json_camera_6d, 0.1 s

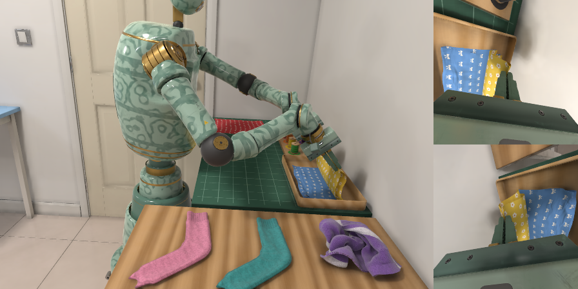R 383 69 1000, 62 74 26, -79 56 25, 2. L 390 5 1179, 61 75 26, 79 -56 -25, 2. Base. Camera 521, 4 -93 -36
{"right": {"position": [0.383, 0.069, 1.000], "rotation": [-0.042, 0.355, -0.934, -0.786, 0.565, 0.251], "gripper": 0.002}, "left": {"position": [0.390, 0.005, 1.179], "rotation": [0.044, -0.359, 0.932, 0.789, -0.560, -0.253], "gripper": 0.002}, "base": [0.000, 0.000, 0.000]}

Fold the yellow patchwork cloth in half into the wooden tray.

{"right": {"position": [0.371, 0.077, 1.004], "rotation": [-0.042, 0.355, -0.934, -0.786, 0.565, 0.250], "gripper": 0.000}, "left": {"position": [0.377, 0.013, 1.183], "rotation": [0.044, -0.360, 0.932, 0.789, -0.560, -0.254], "gripper": 0.000}, "base": [0.000, 0.000, 0.000]}
